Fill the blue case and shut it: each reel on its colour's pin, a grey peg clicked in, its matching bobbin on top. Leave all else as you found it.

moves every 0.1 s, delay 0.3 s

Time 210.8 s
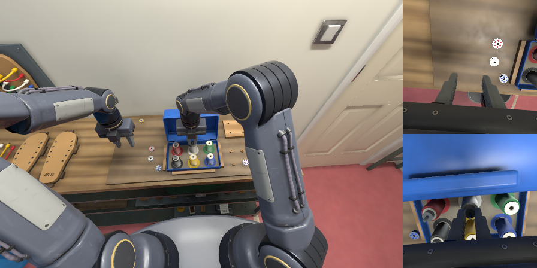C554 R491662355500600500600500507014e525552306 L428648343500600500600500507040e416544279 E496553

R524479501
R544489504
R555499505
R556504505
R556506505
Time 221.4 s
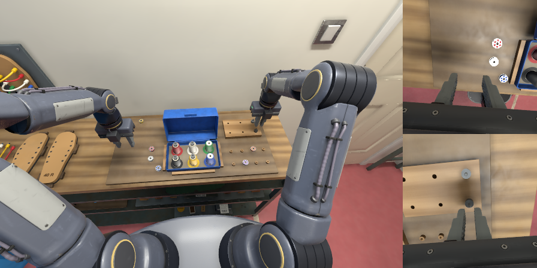C554 R566661379500600500600500507014e563557315 L428648342500600500600500507040e416544279 E496553

hold
R500503499
R500509499
R500515499
R500518499
R500517499
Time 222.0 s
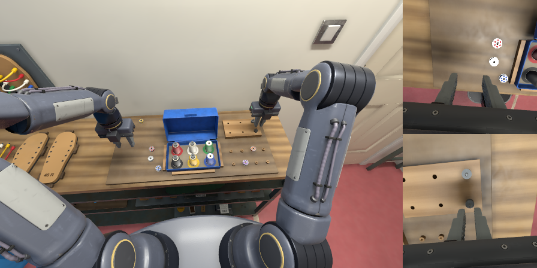C554 R565663379500600500600500507014e563558316 L428648342500600500600500507040e416544279 E496553

R500513499
R500507499
R500503499
hold
R500500499500500500486
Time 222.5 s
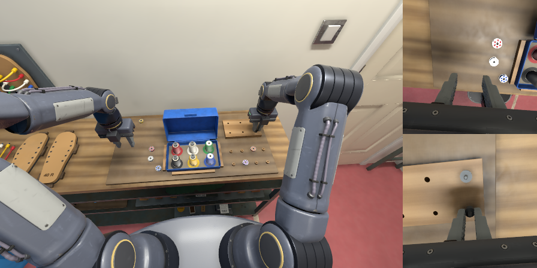C554 R565671379500600500600500507014e563562319 L428648342500600500600500507040e416544279 E496553

hold
hold
hold
hold
hold
hold
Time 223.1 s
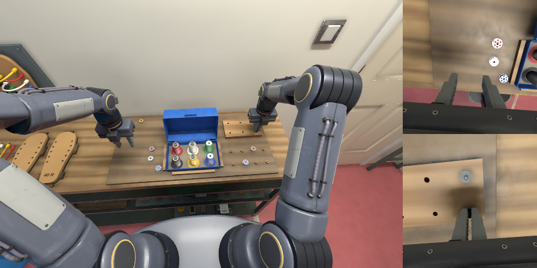C554 R565671379500600500600500507005e563562319 L428648342500600500600500507040e416544279 E496553

hold
R500488499
R497476497
R482470492
R467473486
R457480482
R453487480
R452490479
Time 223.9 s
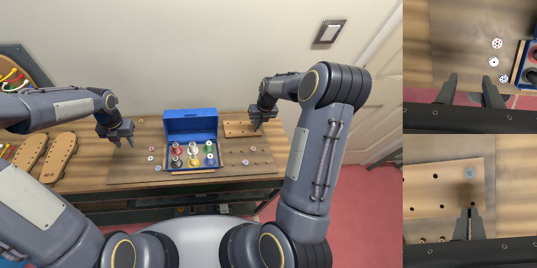C554 R562663378500600500600500506004e561557315 L427648342500600500600500507040e416544279 E496553

R451491479e476489488
R452491479
R452491480
R452492480
R454493480
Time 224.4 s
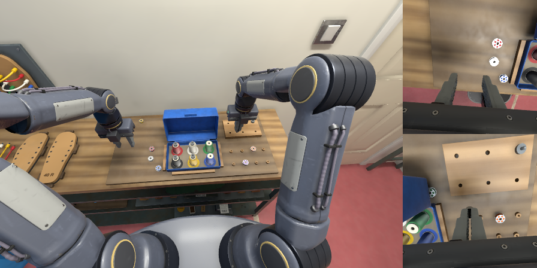C554 R537656368500600500600500507004e550549307 L428648342500600500600500507040e416544279 E496553

R462496482
R473499487
R486500493
R496500498
hold
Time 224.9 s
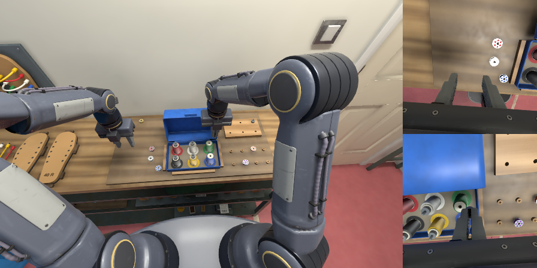C554 R512652358500600500600500507004e539545302 L428648343500600500600500507040e416544279 E496553

hold
hold
hold
R501509499
R501519499
R500521499
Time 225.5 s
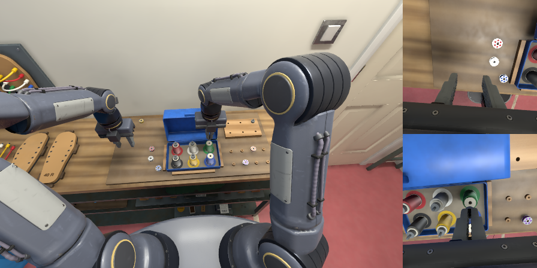C554 R508652356500600500600500507004e538545301 L428648343500600500600500507040e416544279 E496553

R500518499
R501516499
R501516499
R501516499
hold
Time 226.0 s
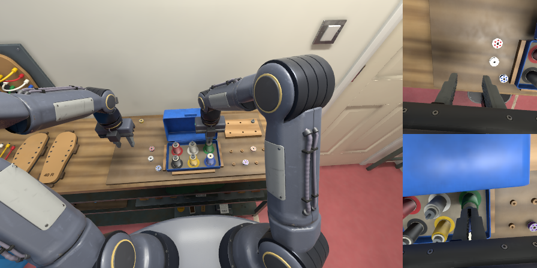C554 R508660356500600500600500507004e535548305 L428648343500600500600500507040e416544279 E496553

hold
hold
R502506499
R502501499500500500510
R501499498
hold
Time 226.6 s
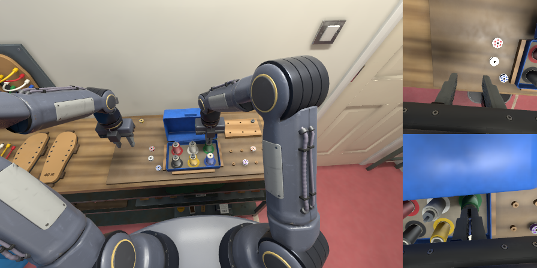C554 R508662357500600500600500507004e535549307 L428648343500600500600500507040e416544280 E496553

hold
R501499499
hold
R501498499
R502490499
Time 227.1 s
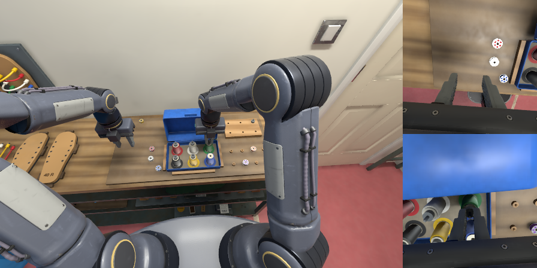C554 R508662356500600500600500507014e535549306 L428648343500600500600500507040e416544279 E496553

R507482500
R524486503
R541496505
R549501507
R549503509
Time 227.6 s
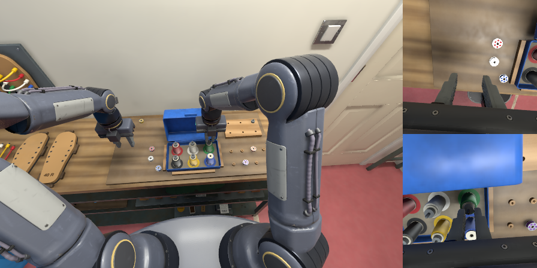C554 R511657356500600500600500507014e539547303 L428648343500600500600500507040e416544279 E496553

R544503515
R542503524
R536504530
R535504535
R533503536
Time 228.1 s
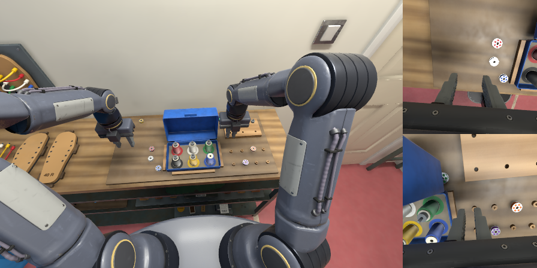C554 R535658363500600500600500507014e551548307 L428648343500600500600500507040e416544279 E496553

R533503536
R532503535
R531503534
R526502528
R519502520
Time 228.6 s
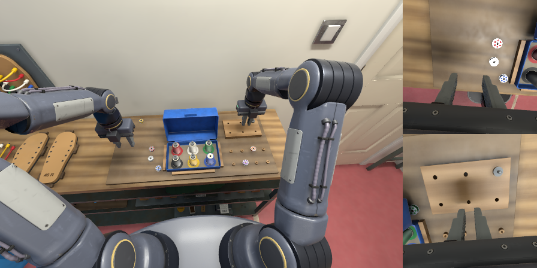C554 R554660383500600500600500507014e558560318 L428648342500600500600500507040e416544279 E496553

R509501510
hold
R500499499
hold
R500501499
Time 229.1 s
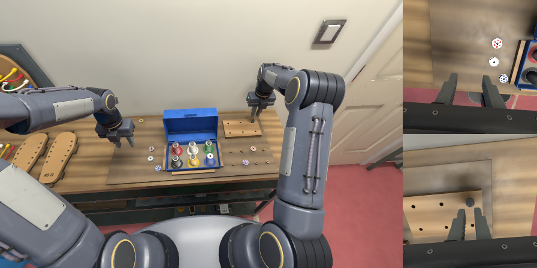C554 R564661394500600500600500507014e561568324 L428648342500600500600500507040e416544279 E496553

R500511499
R500522499
R500523499
R500518499
R500509498
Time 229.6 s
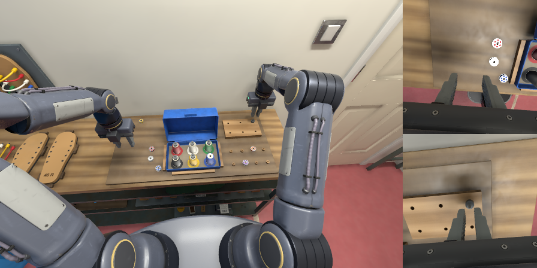C554 R564665394500600500600500507014e561570325 L428648342500600500600500507040e416544279 E496553

R500502499
R500500499
R500500499500500500486
hold
hold
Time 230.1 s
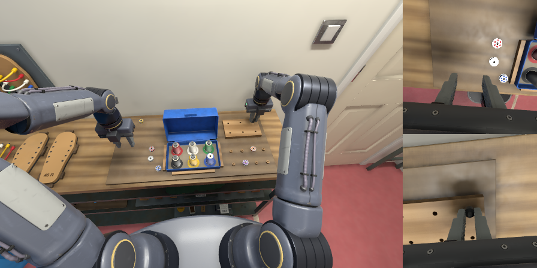C554 R564671394500600500600500507014e561572327 L428648342500600500600500507040e416544279 E496553

hold
hold
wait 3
R500487499
R497476496
R483475483
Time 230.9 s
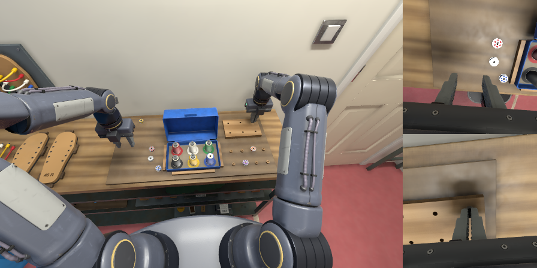C554 R564671394500600500600500507004e561572327 L428648342500600500600500507040e416544279 E496553

R469483468
R462487462
R462489462
R462490462
R462490462
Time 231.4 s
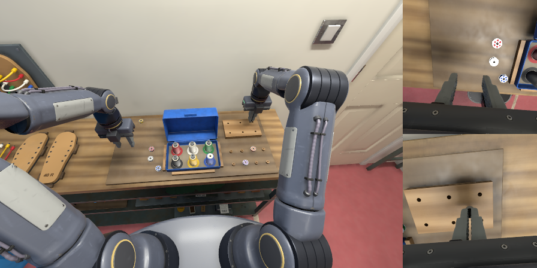C554 R555662385500600500600500507004e557559317 L428648342500600500600500507040e416544279 E496553

R463490462
R462490461
R462490461e483484478
R462490461
R462491462
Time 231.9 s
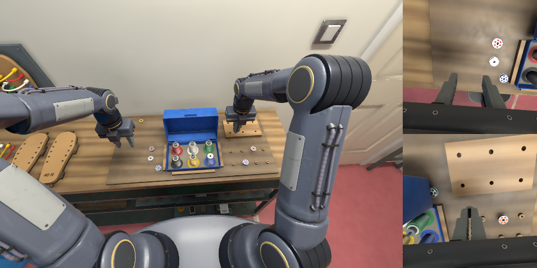C554 R534656365500600500600500507004e549547305 L428648342500600500600500507040e416544279 E496553

R464492463
R469495469
R478499477
R489501487
hold
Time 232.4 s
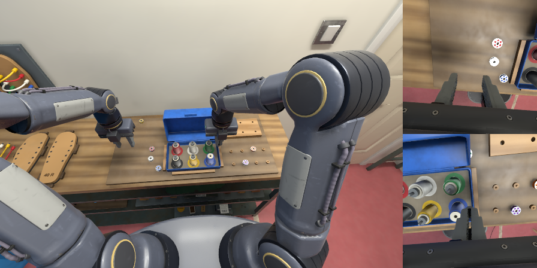C554 R516652346500600500600500507004e543541295 L428648343500600500600500507040e416544280 E496553

hold
hold
hold
R501509499
R501519499
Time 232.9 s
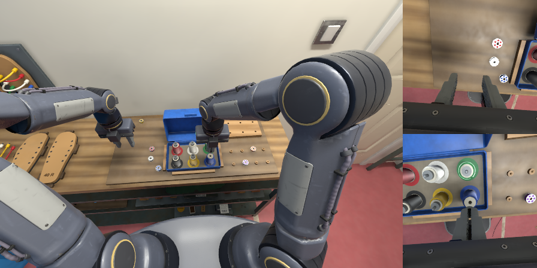C554 R509652340500600500600500507004e540540292 L428648343500600500600500507040e416544280 E496553

R500521499
R500518500
R501516499
R501516499
R501512499
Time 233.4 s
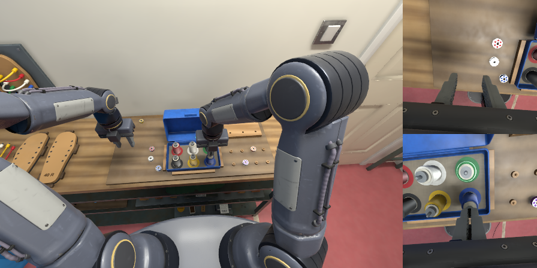C554 R509660340500600500600500507004e537543297 L428648343500600500600500507040e416544280 E496553

R501512499
hold
hold
R501506499
R501500499500500500510
R501499499
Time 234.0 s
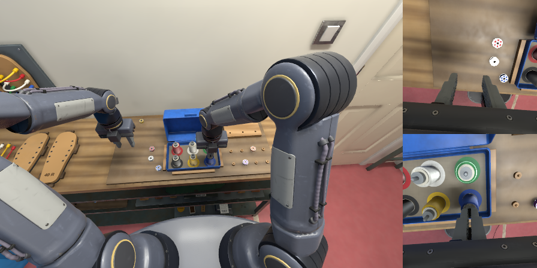C554 R509662341500600500600500507004e536544299 L428648343500600500600500507040e416544281 E496553

hold
hold
hold
hold
R501498499 L502501499
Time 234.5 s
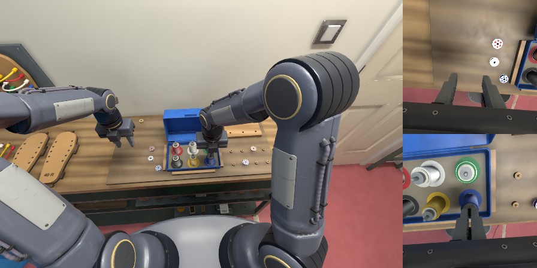C554 R509662340500600500600500507008e537543297 L428648343500600500600500507040e416544279 E496553

R501489499 L511508500
R503479500500500500526 L521516501
R517474502 L531526501
R532476503 L535532501
R542482504 L530531501
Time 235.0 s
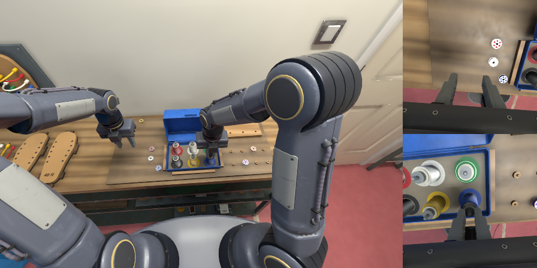C554 R510659340500600500600500507021e539541295 L431651343500600500600500507040e418545283 E496553

R547487505 L519525500
R549489506 L509515499
R548490505 L503504499
R547490505
R547490505
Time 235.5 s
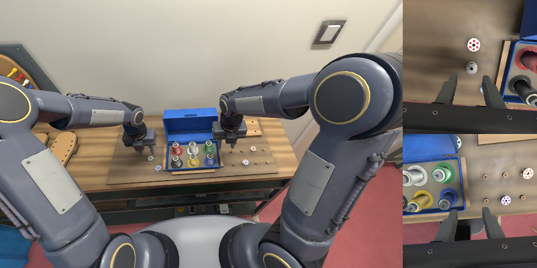C554 R529648343500600500600500507040e554538288 L444666344500600499600500507040e422550295 E496553

R539491504
R527494503
R515496502
hold
hold
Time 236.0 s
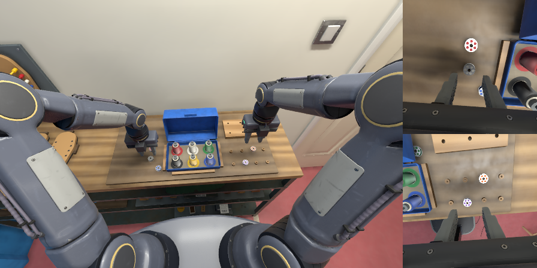C554 R552643346500600500600500507040e564537284 L445666344500600500600500507040e422550295 E496553

hold
hold
L500512499
L500524499
L499527499e499514517
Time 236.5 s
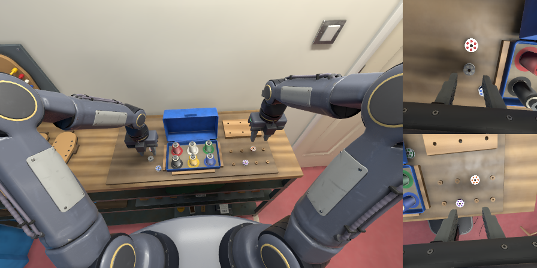C554 R555643346500600500600500507040e564537284 L445666344500600500600500507040e422550295 E496553

L499522499
L500513498
hold
hold
L500499500500500500460
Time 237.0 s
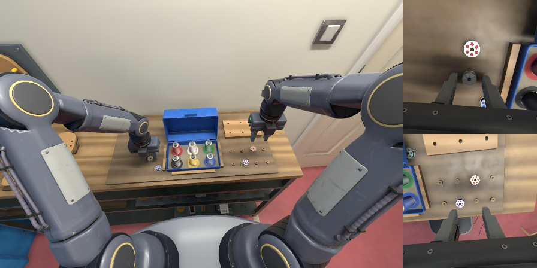C554 R555643346500600500600500507040e564537284 L444677344500600500600500507040e423556302 E496553

hold
hold
L500499499
hold
hold
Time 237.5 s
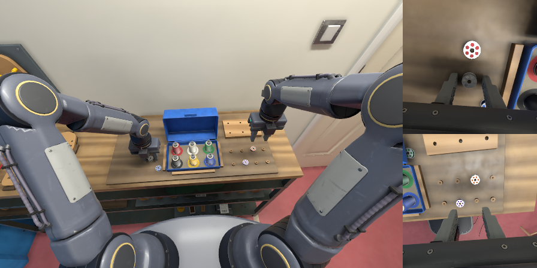C554 R555643346500600500600500507040e564537284 L444678344500600500600500507039e423556302 E496553

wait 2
L501486499
L503472500
L512461502
L522458504
L535464508
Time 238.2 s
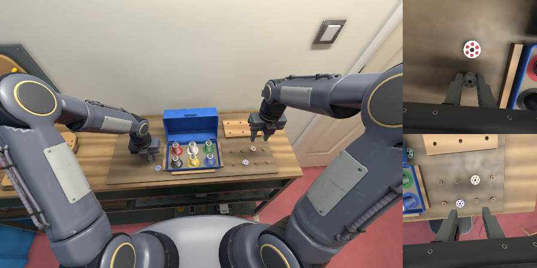C554 R555643346500600500600500507040e564537284 L445674344500600500600500507022e423553299 E496553

L545475510
L550483511
L552486512
L551488512
L550489511
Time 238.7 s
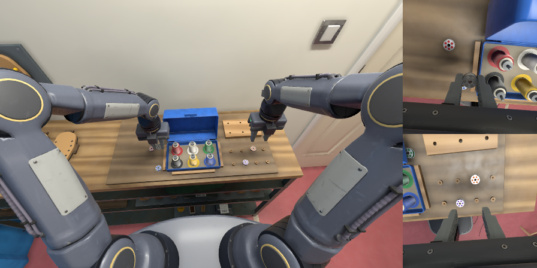C554 R555643346500600500600500507040e564537284 L459657347500600500600500507022e428548295 E496553

L542493509
L530497506
L516499503
hold
hold
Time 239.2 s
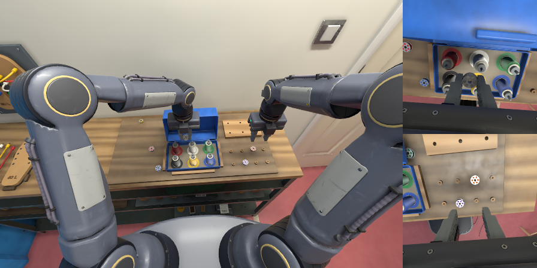C554 R555643346500600500600500507040e564537284 L487651354500600499600501507022e445552304 E496553

hold
hold
L499499499
L498499499
hold
hold
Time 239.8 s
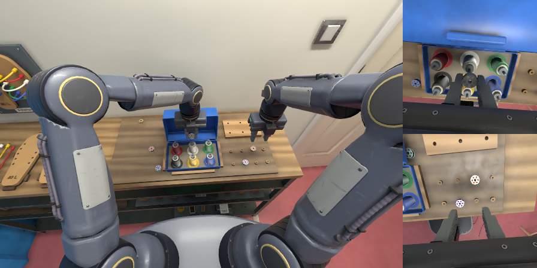C554 R555643346500600500600500507040e564537284 L490651355500600500600500507022e446552304 E496553

hold
L500507499
L500516498e500507508
L499519498
L499518499
L500514499
